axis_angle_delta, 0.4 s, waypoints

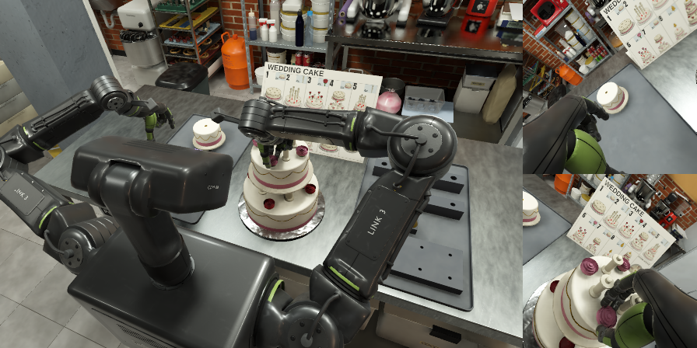R 427 3 258, -1 3 -100, 100 0 -1, 24, tips 15 27 124, 24 65 126, 6 67 125, -10 43 56, -22 42 51. L 439 354 245, -1 -1 -100, -100 0 1, 57, tips 15 2 124, 15 -96 126, 6 -44 74, -10 -40 66, -22 -39 59. Base. Camera -148 -251 826, 64 32 -70, 38 -92 -7

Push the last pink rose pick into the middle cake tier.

right position: 0.0 0.0 0.1; gripper: 4.2; thumb: 0.0 -0.9 0.0; index: 0.0 1.2 0.0; middle: 0.0 0.9 0.0; ring: 0.0 -0.1 0.2; little: 0.0 -0.1 0.1
left position: 0.0 0.0 0.0; thumb: 0.1 -0.1 0.0; index: 0.0 0.0 0.0; middle: 0.0 0.0 0.0; ring: 0.0 0.0 0.0; little: 0.0 0.0 0.0
base: 0.0 0.0 0.0
